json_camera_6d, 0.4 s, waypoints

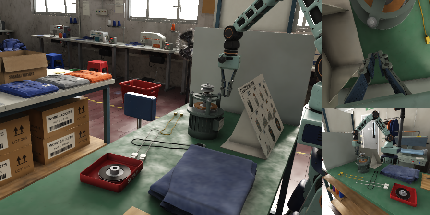R 316 -75 1384, -5 95 31, -90 -17 39, 12. Base. Camera 520, 5 -95 -31
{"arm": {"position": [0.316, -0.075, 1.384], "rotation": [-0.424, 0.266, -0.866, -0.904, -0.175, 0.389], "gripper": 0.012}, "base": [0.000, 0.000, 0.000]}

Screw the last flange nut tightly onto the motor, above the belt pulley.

{"arm": {"position": [0.282, -0.146, 1.324], "rotation": [-0.357, 0.278, -0.892, -0.933, -0.153, 0.326], "gripper": 0.000}, "base": [0.000, 0.000, 0.000]}
